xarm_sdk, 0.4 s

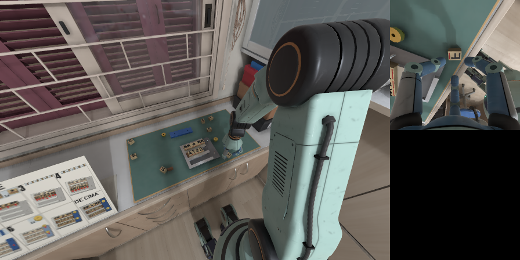R 321 -139 65, 0 0 -100, -100 7 0, 43, tips 0 -29 147, 25 15 147, -26 14 147. Base. Camera 49 179 685, 60 -26 -75, -40 -92 0
arm.set_servo_cartesian([321.4, -139.4, 64.6, 180.0, -0.1, -94.3])
arm.set_gripper_position(256)
arm.move_thumb(0.0, -29.5, 146.5)
arm.move_index(25.3, 15.0, 146.8)
arm.move_middle(-25.7, 14.4, 146.7)
base.move(0.0, 0.0, 0.0)

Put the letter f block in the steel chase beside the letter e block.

arm.set_servo_cartesian([321.7, -140.4, 41.1, 180.0, -0.1, -93.8])
arm.set_gripper_position(280)
arm.move_thumb(0.0, -31.4, 146.5)
arm.move_index(27.3, 16.0, 146.8)
arm.move_middle(-27.7, 15.4, 146.7)
